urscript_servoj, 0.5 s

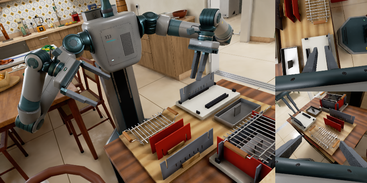R joints 28 48 10 142 -85 94 29, 451 -236 1011, 40 66 -63, 62 -70 -34, 128. L joints 62 46 -45 119 92 -99 -19, 525 184 926, 2 -37 -93, -100 -7 1, 24. Torso joints 616. Camera 1137 -343 1332, -82 31 -48, 45 87 -20
servoj([0.4843, 0.8407, 0.1727, 2.4752, -1.4892, 1.6397, 0.4990]) # right
rq_move(0) # right
servoj([1.0771, 0.7992, -0.7803, 2.0836, 1.6033, -1.7353, -0.3344]) # left
rq_move(208) # left
set_torso([0.616])

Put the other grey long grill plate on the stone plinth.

servoj([0.4829, 0.8410, 0.1754, 2.4761, -1.4871, 1.6392, 0.4988]) # right
servoj([1.1951, 0.4930, -0.9012, 1.7413, 1.4491, -1.7302, -0.3872]) # left
